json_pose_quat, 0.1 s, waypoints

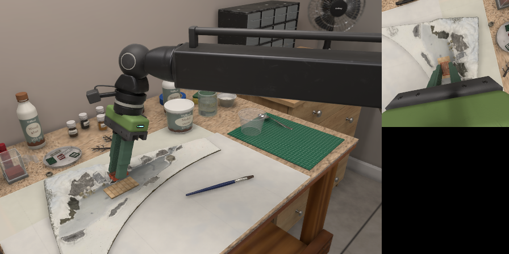R 209 895 58, -23 23 -95, 70 72 1, 22. Camera -362 663 482, 88 9 -47, 8 -100 -3
{"arm": {"position": [0.209, 0.895, 0.058], "rotation": [0.150, -0.370, -0.915, -0.064], "gripper": 0.022}}

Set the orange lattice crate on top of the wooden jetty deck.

{"arm": {"position": [0.209, 0.895, 0.043], "rotation": [0.151, -0.376, -0.912, -0.067], "gripper": 0.017}}
